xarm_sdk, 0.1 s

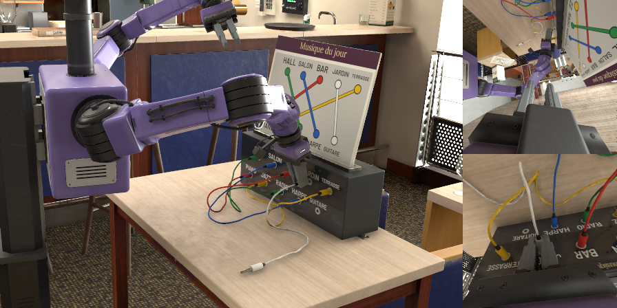R 589 -97 124, 36 8 -93, -21 98 0, 13. L 472 149 462, 12 -77 -62, 93 -13 33, 24. Base. Camera -88 -1396 644, 33 90 -30, 94 -34 3
right.set_servo_cartesian([589.4, -96.9, 124.3, -179.9, 21.4, -167.8])
right.set_gripper_position(113)
left.set_servo_cartesian([471.5, 149.0, 462.2, 151.9, 45.2, 61.5])
left.set_gripper_position(218)
base.move(0.0, 0.0, 0.0)

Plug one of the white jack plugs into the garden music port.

right.set_servo_cartesian([602.8, -95.3, 124.1, -179.8, 22.1, -167.9])
right.set_gripper_position(0)
left.set_servo_cartesian([474.3, 149.2, 461.0, 152.0, 45.2, 61.6])
